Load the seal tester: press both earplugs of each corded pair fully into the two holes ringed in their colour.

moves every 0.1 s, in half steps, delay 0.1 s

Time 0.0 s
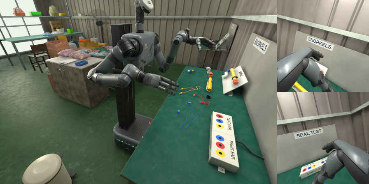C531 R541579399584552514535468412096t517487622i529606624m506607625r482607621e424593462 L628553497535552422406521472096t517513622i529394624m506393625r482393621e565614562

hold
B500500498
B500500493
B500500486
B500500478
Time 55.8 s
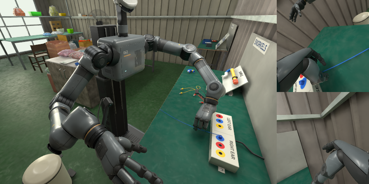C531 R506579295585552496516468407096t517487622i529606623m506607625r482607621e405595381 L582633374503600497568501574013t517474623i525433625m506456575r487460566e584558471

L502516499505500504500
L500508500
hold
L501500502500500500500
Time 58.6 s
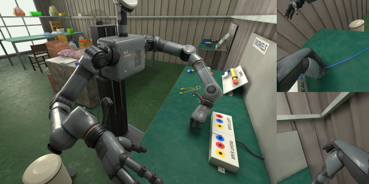C531 R506579295585552496516467407096t517487622i529606623m506607625r482607621e405595381 L574635383497600505568498573000t516460623i524451624m506456569r487459562e587556477

L450494557510502506500m500500497r500500497
L448496558510500506500m500500497r500499497
L446498559511500507500t503488496m500500497r500499498
L445498560508502507500r500499498
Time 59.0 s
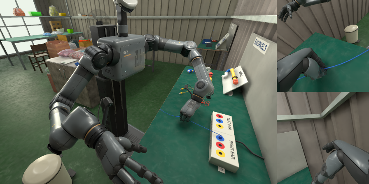C531 R506579295585552496516468407096t517487622i529606623m506607625r482607621e405595381 L563634397493599513568496573000t515461623i523453624m506456565r487458558e590551485

L446498562508502507500m500499498r500499498
L447498561510502506500r500499499
L446498559510502506500
L445500560510502506500
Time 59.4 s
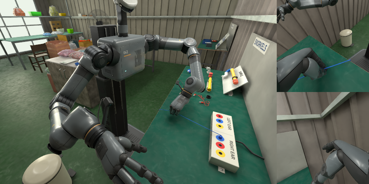C531 R506579295585552496516467407096t517487622i529606623m506607625r482607621e405595381 L551634411489597519570494572000t515461623i523454624m506455563r486457556e591547492

L446498559510500506500
L448496558511500507500
L454492552511502507500
L460488546510502506500
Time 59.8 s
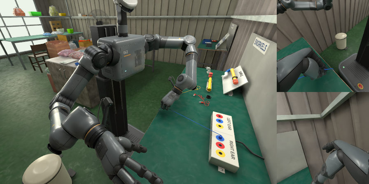C531 R506579295585552496516467407096t517487622i529606623m506607625r482607621e405595381 L539633423485595527570491571000t514460623i523455623m506455563r486457557e592544497

L466486538508502507500
L471486530508502507500
L479488524
L487492514504500502500
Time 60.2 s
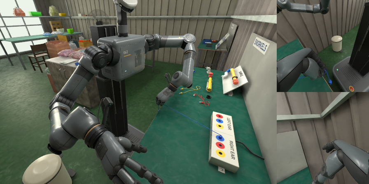C531 R506579295585552496516468407096t517487622i529606623m506607625r482607621e405595381 L533630430482593532571490569000t513460623i523455623m506455563r486457557e592542500

L494496506503500501500
hold
hold
hold
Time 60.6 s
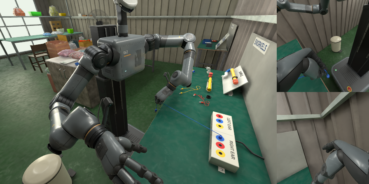C531 R506579295585552496516468407096t517487622i529606623m506607625r482607621e405595381 L532629431482592533571489569000t513460623i523456623m506455563r486457557e592542500

hold
hold
hold
hold
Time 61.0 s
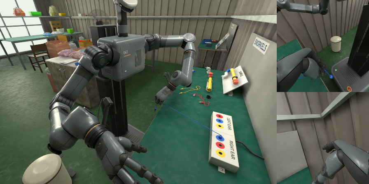C531 R506579295585552496516468407096t517487622i529606623m506607625r482607621e405595381 L532629431482592533571489569000t513460623i523456623m506455563r486457557e592542500

L499500503
hold
hold
hold
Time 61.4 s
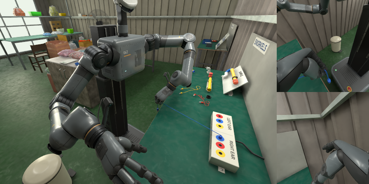C531 R506579295585552496516468407096t517487622i529606623m506607625r482607621e405595381 L532629431482592533571489569000t513460623i523456623m506455563r486457557e592542500

hold
hold
hold
hold
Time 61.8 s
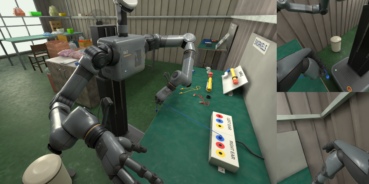C531 R506579295585552496516468407096t517487622i529606623m506607625r482607621e405595381 L532629431482592533571489569000t513460623i523456623m506455563r486457557e592542500

hold
hold
hold
hold
